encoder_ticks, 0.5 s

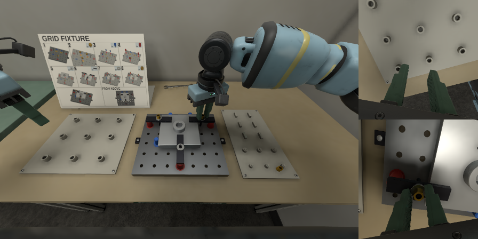R joints 133 25 -93 95 101 -90 -132, 514 -86 76, -1 0 -100, -38 92 1, 20. L joints 138 71 -82 114 105 -109 16, 425 365 159, 0 0 -100, -51 -86 0, 29. Torso joints 342. Base. Head 0 48. Camera 214 0 384, 67 0 -74, 0 -100 0
3557,2331,986,3134,3193,1019,543,20,3617,2852,1115,3350,3248,812,2235,29,342,0,0,2048,2047,2594

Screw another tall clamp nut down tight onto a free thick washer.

3558,2332,987,3134,3193,1018,547,0,3617,2851,1115,3350,3248,811,2235,29,342,0,0,2048,2045,2594
